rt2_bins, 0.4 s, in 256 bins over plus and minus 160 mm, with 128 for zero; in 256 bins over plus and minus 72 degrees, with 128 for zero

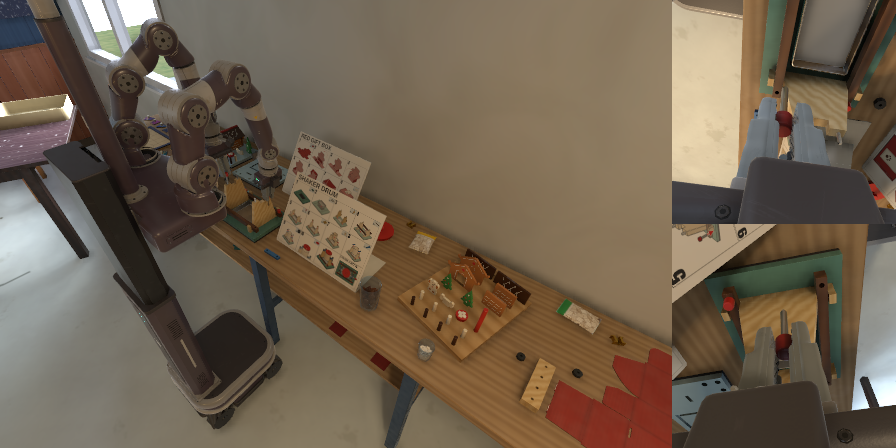R 348 -109 210, 0 19 -98, -100 0 0, 13. L 298 79 259, -1 -19 -98, 100 -2 0, 13. Base. Camera -295 -1002 993, 57 49 -65, 65 -76 0

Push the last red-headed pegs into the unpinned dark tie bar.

0 111 141 101 128 128 128 254 128 159 112 128 128 129 255 128 128 128
